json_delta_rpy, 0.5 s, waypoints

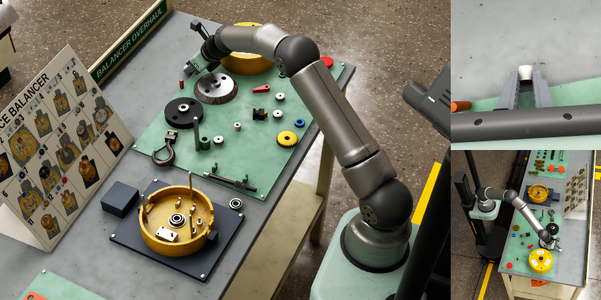R 723 -365 942, 62 -10 -78, -16 -99 0, 16. Camera -28 951 2236, 29 -60 -74, -91 -42 -1

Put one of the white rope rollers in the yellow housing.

{"arm": {"position": {"x": -19.7, "y": 56.5, "z": 55.9}, "rotation": {"roll": 1.2, "pitch": 8.5, "yaw": -8.8}, "grip": 0.00}}
